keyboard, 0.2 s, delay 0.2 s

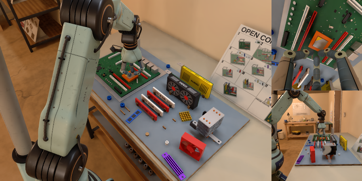R -38 664 767, 2 100 0, 79 -1 61, 12, tips 0 -18 141, 11 6 139, -11 6 139. Base. Camera 726, -3 71 70, 100 4 0

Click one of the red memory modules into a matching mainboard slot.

> d1 s1 z24 index 4 2 1 middle -3 2 1
